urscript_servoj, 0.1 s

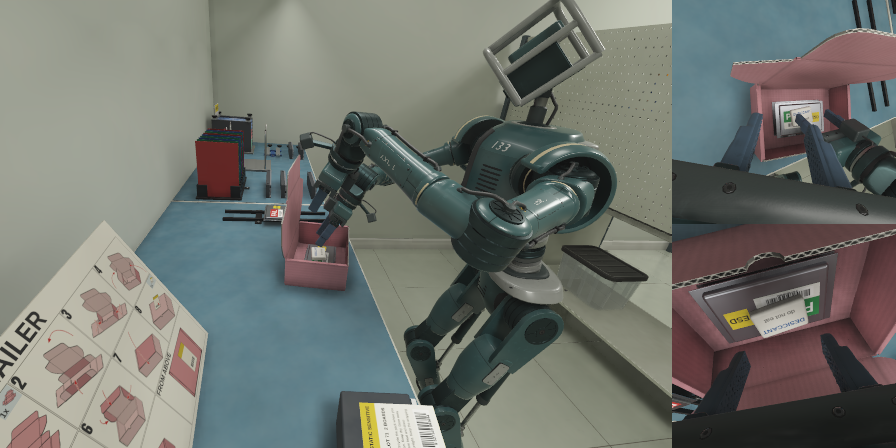R joints 62 18 -71 98 38 -87 -110, 526 -10 90, 50 9 -86, -3 100 9, 73. L joints 84 46 -68 101 86 -77 41, 534 137 255, 35 -39 -85, -29 -91 29, 44. Torso joints 439. Base. Camera 510 883 532, -2 -91 -41, -100 -1 9
servoj([1.0771, 0.3130, -1.2454, 1.7086, 0.6566, -1.5151, -1.9120]) # right
rq_move(85) # right
servoj([1.4738, 0.7958, -1.1902, 1.7631, 1.4979, -1.3422, 0.7089]) # left
rq_move(152) # left
set_torso([0.439])
set_base([0.000, 0.000, 0.0000])

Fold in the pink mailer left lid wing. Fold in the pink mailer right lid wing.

servoj([1.0483, 0.3992, -1.1057, 1.7582, 0.7688, -1.5427, -1.7942]) # right
servoj([1.4552, 0.7592, -1.1739, 1.5845, 1.5974, -1.3693, 0.3162]) # left
